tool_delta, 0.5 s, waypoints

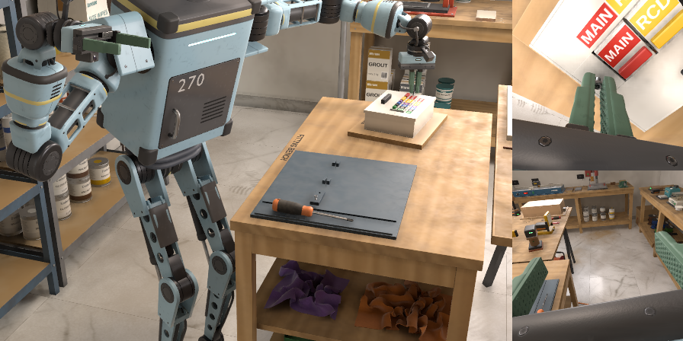R -249 345 1313, 94 7 -33, -32 -15 -93, 110. L 519 722 2161, 1 100 -1, -100 1 0, 8. Base. Camera 1678, 0 43 90, 100 1 0

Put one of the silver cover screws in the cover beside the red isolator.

R500500500 L500500511499499535493 B500500500
